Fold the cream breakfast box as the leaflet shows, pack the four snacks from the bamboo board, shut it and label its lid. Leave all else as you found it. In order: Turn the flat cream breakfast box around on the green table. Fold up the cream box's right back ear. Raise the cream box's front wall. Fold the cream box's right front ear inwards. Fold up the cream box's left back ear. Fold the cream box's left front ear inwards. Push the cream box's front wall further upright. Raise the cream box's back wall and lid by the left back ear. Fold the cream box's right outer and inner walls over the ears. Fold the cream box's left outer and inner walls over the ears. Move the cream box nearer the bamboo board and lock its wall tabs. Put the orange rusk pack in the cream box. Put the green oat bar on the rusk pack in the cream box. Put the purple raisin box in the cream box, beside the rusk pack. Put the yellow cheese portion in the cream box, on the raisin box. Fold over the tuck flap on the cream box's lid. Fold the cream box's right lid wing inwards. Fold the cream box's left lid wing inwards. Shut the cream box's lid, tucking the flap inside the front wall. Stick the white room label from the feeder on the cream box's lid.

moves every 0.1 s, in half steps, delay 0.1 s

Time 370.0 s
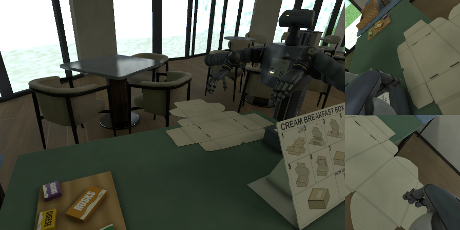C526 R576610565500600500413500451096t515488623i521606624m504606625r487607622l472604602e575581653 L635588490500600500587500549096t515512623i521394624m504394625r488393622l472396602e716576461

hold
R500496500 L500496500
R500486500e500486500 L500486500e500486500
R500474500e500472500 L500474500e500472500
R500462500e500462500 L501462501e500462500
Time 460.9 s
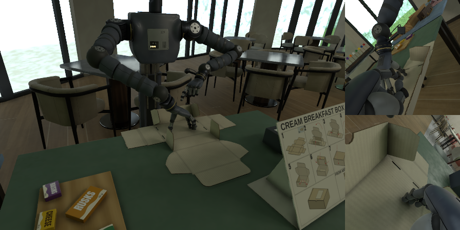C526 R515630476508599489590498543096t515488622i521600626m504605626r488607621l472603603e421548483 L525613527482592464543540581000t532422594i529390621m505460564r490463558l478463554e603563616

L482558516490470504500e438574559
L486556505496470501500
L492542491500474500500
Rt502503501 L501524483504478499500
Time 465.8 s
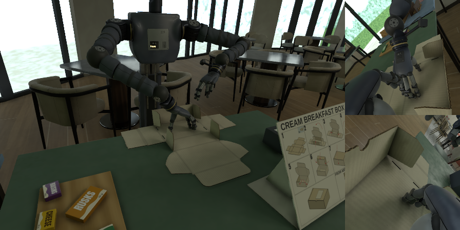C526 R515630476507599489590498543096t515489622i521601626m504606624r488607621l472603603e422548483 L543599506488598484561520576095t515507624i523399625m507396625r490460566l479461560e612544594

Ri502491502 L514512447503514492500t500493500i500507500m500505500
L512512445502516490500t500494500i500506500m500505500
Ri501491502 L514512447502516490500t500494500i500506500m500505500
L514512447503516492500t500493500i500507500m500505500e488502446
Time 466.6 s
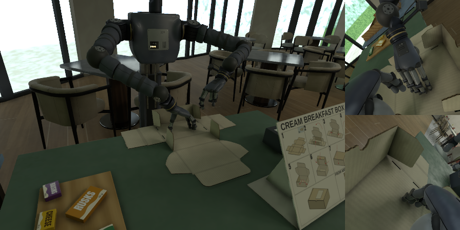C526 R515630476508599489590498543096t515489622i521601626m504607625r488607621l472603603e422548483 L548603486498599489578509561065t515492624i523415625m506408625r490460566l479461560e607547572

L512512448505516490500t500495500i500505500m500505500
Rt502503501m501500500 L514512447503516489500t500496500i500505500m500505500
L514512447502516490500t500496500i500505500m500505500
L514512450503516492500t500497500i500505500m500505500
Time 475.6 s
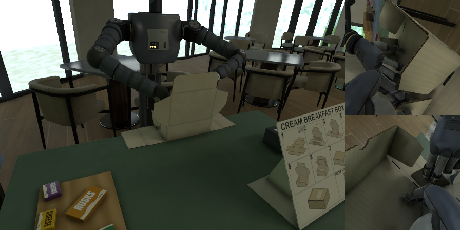C526 R515630476507599489590498544096t515489622i520600626m504606625r488607621l472603603e422549483 L545619488527579445590500544000t515462624i525449625m506448624r490457556l478458551e605560581

Ri499491501
Ri500492501
hold
Ri500491502
Ri500489503 Lt506486495i496510496m500502500
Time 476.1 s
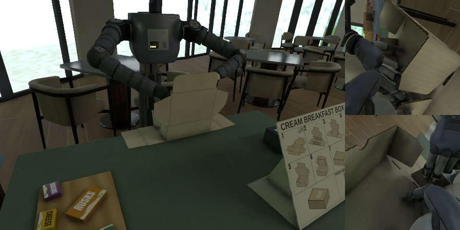C526 R515630476507599489590498544096t515489622i521601625m504606625r488607621l472603603e422549483 L545619488527579445590500544000t515462624i525449625m506448624r490457556l478458551e605560581

hold
Ri500490502
Ri500491502
Ri500492501
Rm500501500
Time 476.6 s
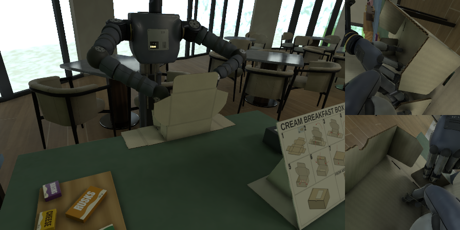C526 R515630476507599489590498544096t516489622i521601626m504606625r488607621l472603603e422549483 L545619488527579445590500544000t515462624i523449626m506448625r490457556l478458551e605560581

hold
hold
Ri499490503
Ri499489503
Ri499490502
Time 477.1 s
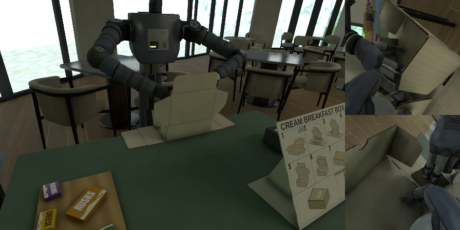C526 R515630476507599489590498544096t516489622i521601626m504606625r488607621l472603603e422549483 L545619488527579445590500544000t515462624i523449626m506448625r490457556l478458551e605560581

Ri500491502
Ri500492501
Ri500493502
Rt501512503i500492501m500493500r500493500l500496502 L497508497501494501500t506480492i497513494m500506497r500500501
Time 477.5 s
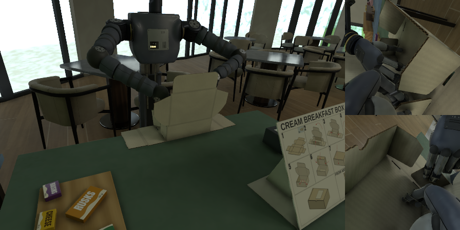C526 R515630476507599489590498544096t516489622i521601626m504606625r488607621l472603603e422549483 L545619488527579445590500544000t515462624i523449626m506448625r490457556l478458551e605560581

Rt500511503i500494500m500488500r500488500 L490510492501480501500t507468484i495519490m499512494r500501501l500500501
Ri500496500l500496502 L485510489501466501500t508464480i495521488m499514492
Rt500510502i500494500m500494500l499497501 L486508488501460501500t508464480i494521488
Rt500511503i500496501m500498501 L486508488501462501500i494521489m500513493r500499499l500500499
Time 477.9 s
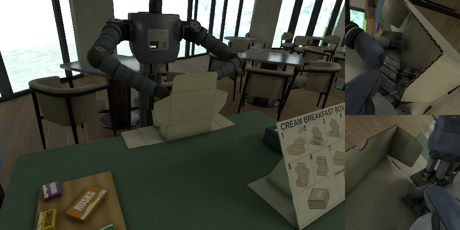C526 R515630476507599489590499544096t515489622i520601624m504600624r488595621l473594607e422548483 L543619486538579453577501564000t514461623i524450625m504449625r490458557l478458552e599569580

Rt501526503i500487502m500494501 L488512490501470501500
R493528498t501541501i500479503m500489501 L490514492503476500500
R494520500t502547499i500476503m500487501 L495518494503484500500
R496510501t503542498i500478502 L499520496
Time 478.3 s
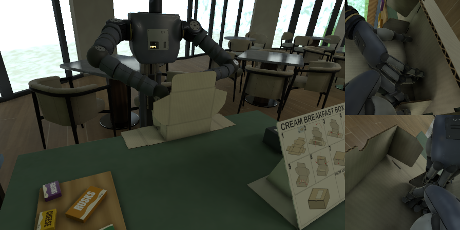C526 R515629476506599488590500543070t512508625i520595626m504591625r488595621l473592608e422547482 L541620485544580459567501574000t514461623i523450625m505449625r490457556l478458551e594576577

R496494504t504526497i500482500m500494500 L503518497503496500500
R496472504t500480501i502494499m500498500r500489500l499500500e492470494
R498446504t499469502i501509499m500504500r500497500l500501500
R498442504t499470501i501515499m500508500r500502500l500504498
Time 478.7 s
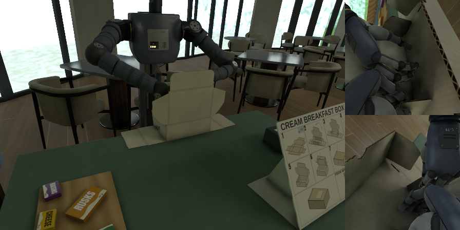C526 R514623477505599489590500544056t515514625i521584626m504587625r488588622l473591609e420542481 L540620485545579459566501575000t515461623i523450625m505449624r490457556l478458551e593577577

R500466503l500505498
Rm500506499 L504516499503500500500
Rm500506499 Li494522488
Rm499507499
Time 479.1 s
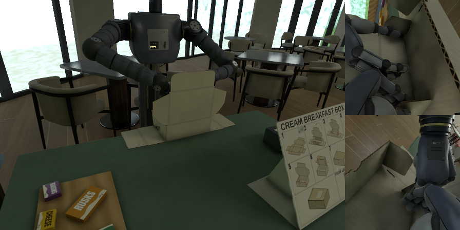C526 R513619478505599489590501544078t515499625i521594625m505590626r488594622l472596607e419539481 L541620485544580459566502575000t515461623i523450625m505449624r490457556l478458551e593577578

R501502499500500500500m499507499 L501502499500500500500
Rm499508499
hold
hold
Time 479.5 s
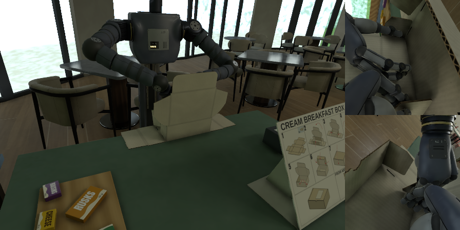C526 R513619478505599489590501544081t515499624i521594625m504597625r488594622l472596607e419539481 L541619485544579458566503575000t515461623i524450625m505449625r490457556l478458551e593576578

Rm500501500
R499486501501502499500 L499510501
R490460504503504497500 L500514503504500499500
R484440506503506497500m499500500 L500518503
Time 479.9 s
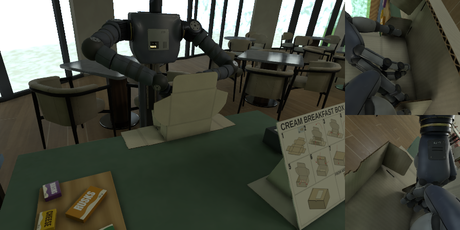C526 R512616478505599490590500543080t515499624i521594625m505595626r488594622l472596607e416538481 L541619485544579458566503575000t514461623i524450625m505449625r490457556l478458551e593576578

R484432506504508496500 L500522503
R471440507507510493500e450464505 L501522501
R443454500512518492500m500499500 L506518500
R419462498516526488500
